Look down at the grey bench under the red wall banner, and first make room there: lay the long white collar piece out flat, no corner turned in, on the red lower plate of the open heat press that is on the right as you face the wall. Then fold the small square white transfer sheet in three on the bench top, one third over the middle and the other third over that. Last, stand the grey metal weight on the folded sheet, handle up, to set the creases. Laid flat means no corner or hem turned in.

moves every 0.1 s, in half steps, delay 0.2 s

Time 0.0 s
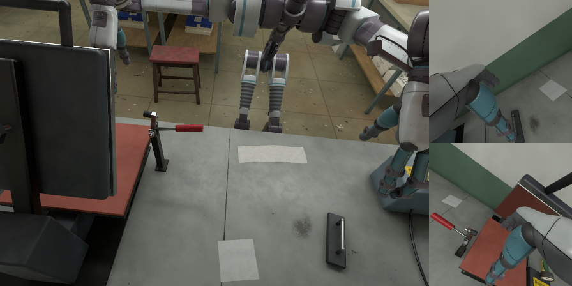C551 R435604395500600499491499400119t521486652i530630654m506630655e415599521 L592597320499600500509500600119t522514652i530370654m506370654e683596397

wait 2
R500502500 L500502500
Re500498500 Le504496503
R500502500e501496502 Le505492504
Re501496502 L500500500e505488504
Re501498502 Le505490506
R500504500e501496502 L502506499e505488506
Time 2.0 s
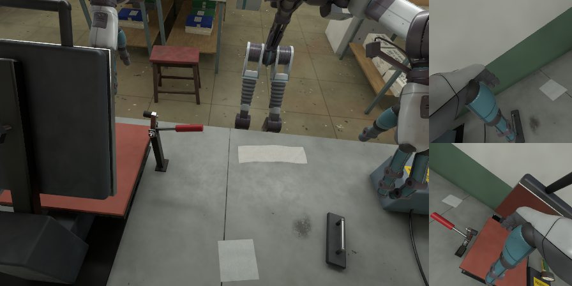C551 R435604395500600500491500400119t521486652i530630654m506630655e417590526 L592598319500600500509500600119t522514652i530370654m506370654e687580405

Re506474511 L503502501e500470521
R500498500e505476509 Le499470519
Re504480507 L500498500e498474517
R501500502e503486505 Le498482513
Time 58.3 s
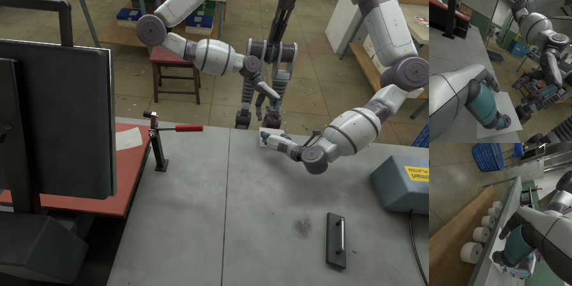C551 R574695446493574434599500489021t521529654i523586655m508554593e443617486 L578697423509555583599501489046t521487653i521397655m509446593e680618427

R538544491e537536480 L503512501
R525556492e532532487 L500512500
R510556498e518526500 L499510498
R500550500 L498510501
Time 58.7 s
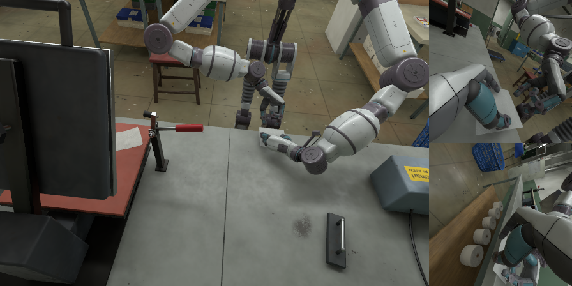C551 R581704445492574433599500489021t521529654i523586655m508554593e451625482 L579700423508555583599500490046t523487653i522397655m509446593e680619428

R500538500 L501510502
R501520497 L501510502t497499500
Li497499499
Lt496499500
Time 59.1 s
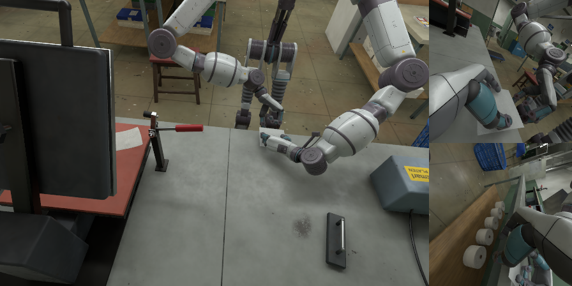C551 R582712445492574434599500489021t521529654i523586655m508554593e453629484 L579700423508554583599501490046t524488653i523398655m509446593e680620428

Lt495499500i496498499
L501510502499500498500t495498500
Lt494498500i496498500
Li496498500
Lt493498499i495498500
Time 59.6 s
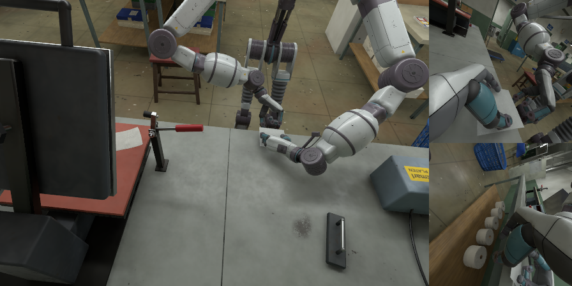C551 R582712445493574434599500489021t521529654i523586655m508554593e453629484 L579700423509554584599501489046t524488653i523398654m509446593e679620428

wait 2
Lt493497500i496497500
R498500496
Li496497500
Lt492497499
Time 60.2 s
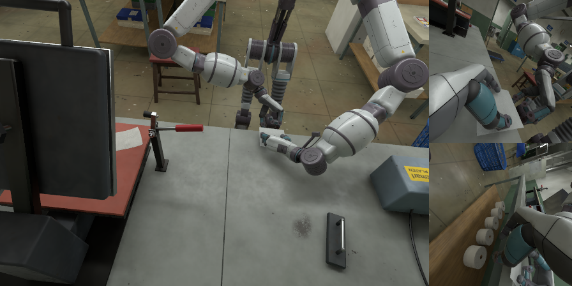C551 R582712445493574434599500489021t521529654i523586655m508554593e453629484 L579700423508554584599501490046t523488653i522398655m509446593e679620428

R498498492 Li495496499
R497496479
R497492470 Lt492497499
R497488470
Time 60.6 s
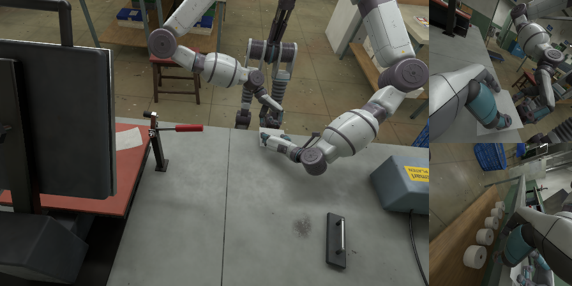C551 R581711444493574433599500489021t521529654i523586655m508554593e452628483 L579700424508554584599501490046t523488653i521398655m509446593e679620428

R497480479
R498474490e493482486 Lt492497499
R500468496 Li496496499
R499468498
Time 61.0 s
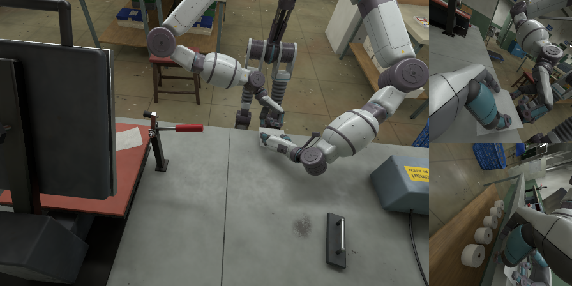C551 R581708439493574434599500489021t521529654i523586655m508554593e452625481 L579700424508554584599501490046t523488653i521397655m509446593e679620428

R500468496 Lt492497500
R498468490 Lt491497500
R498474486
R498486487
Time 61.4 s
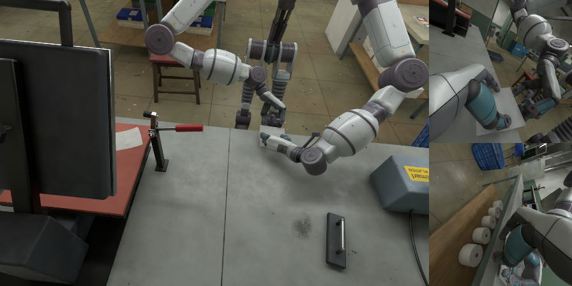C551 R581701439493574433599500489021t521529654i523586655m508554593e450622479 L579700424509554584599501489046t522487653i521397654m509446593e679620428

Li496496499
Lt492497499
L499502498500500500500i496496500
Lt493498499i496496500
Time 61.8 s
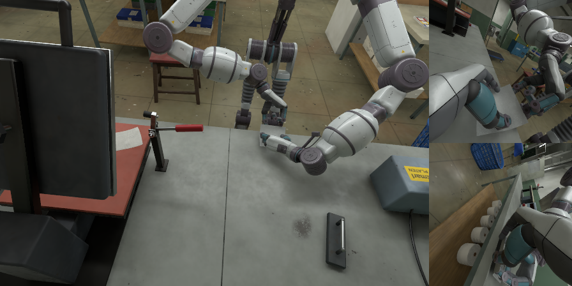C551 R581698437493574434599500489021t521529654i523586655m508554593e450621478 L579700424509554584599500489046t522487653i521397654m509446593e679620428

hold
Li499500500
hold
R499500498 L500504500t496499500i499501500
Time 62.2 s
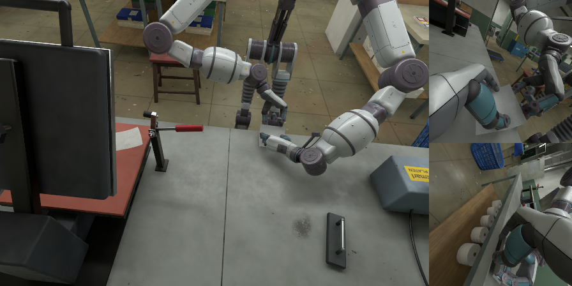C551 R581698437493574433599500489021t521529654i523586655m508554593e450621478 L579700423509553584599500489046t521486653i520394654m509446593e679620428

R498494481 Lt497500500
R495486462 Li500502500
R496486458 Lt498500500
R496490464 Li500503500
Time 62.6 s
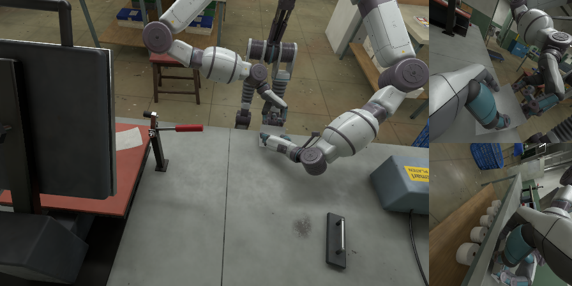C551 R580697433493574433599500489021t521529654i523586655m508554593e450619477 L579700423509554584599500489046t520486653i520394655m509446593e679620428

R498496481 Lt498500500i500503500
Lt499501500
Li501503500
hold
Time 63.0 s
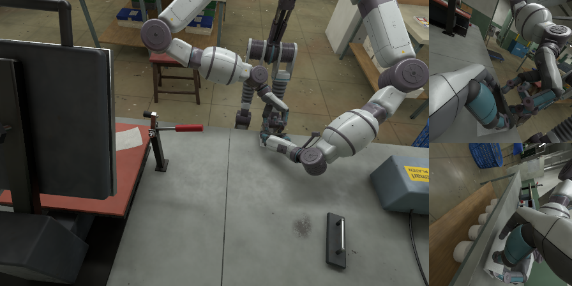C551 R580695429493574434599500489021t521529654i523587655m508554593e450617475 L579700423509554584599500489045t521487653i521397655m509446593e679620428

Ri499500500 Lt500501500
Li500499500
Li500499500
R501502502 Lt500502500
hold
Li500499500
hold
Lt501501501
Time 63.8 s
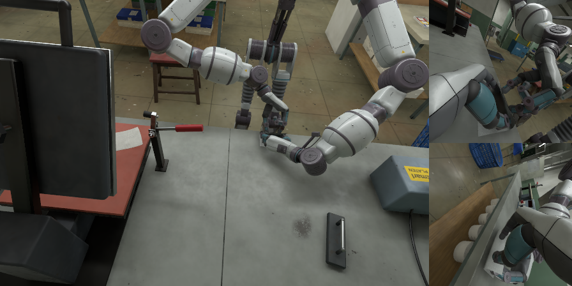C551 R580696429493574433599500489021t521529654i522587655m508554593e450617475 L579700423509554584599501489046t522488653i522397655m509446593e679620428

R501502497499500498500 L500496500
R500506491500500496500 L499488498
R499508489500500496500 L498484492t499499500
R499512489500500496500 L498486486
R499516494 L498492477t499498499
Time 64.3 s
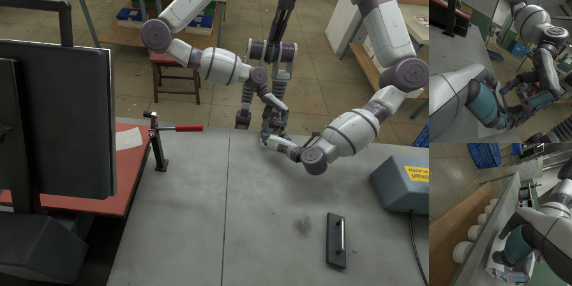C551 R580696427494574433599498489020t521530653i522586655m508554593e449618475 L579698422509554584599500489047t523489654i521397655m509446593e680619427

R499518498e502502499 L495494467t499498499
R500518500 L495496462
R500516500 L496500464
R500514500t501500500i500500499 L497508470t500501500e475498490
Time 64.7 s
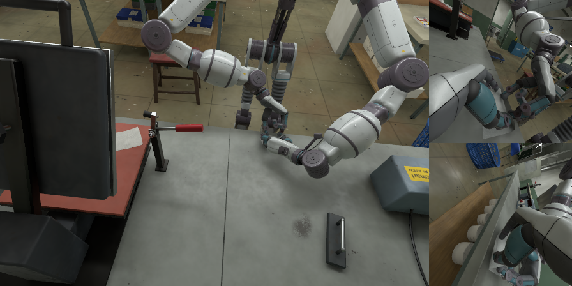C551 R580699426495574433599497489020t521530653i522586655m509554593e450618476 L578696416509554584599501489045t521487653i521397655m509446593e676618426

R498512501 L499512479
Rt503501500 L499514485
R497512499t504501500 L499512494
Rt504502500i500501500m500500499 L499508498
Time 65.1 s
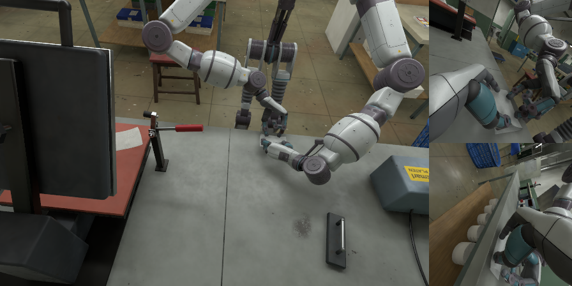C551 R580700427495574433599497489021t519529653i522587654m509554593e450619476 L578698412509554584599501489046t521487653i521397655m509446593e672618424

Rt503502500
Rm500500498 L501502497
hold
R499512498
hold
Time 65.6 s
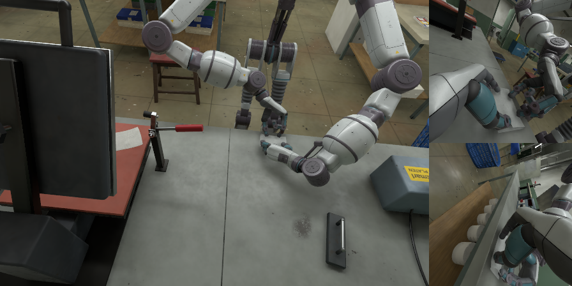C551 R580700427495574433599496489021t518530653i522587654m509554591e450620476 L578700411509554584599500489046t521487653i521397655m509446593e671619425

hold
hold
L501498497
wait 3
R498510496517498499500 L497502495500502500500
R498506492533498495500 L498504492
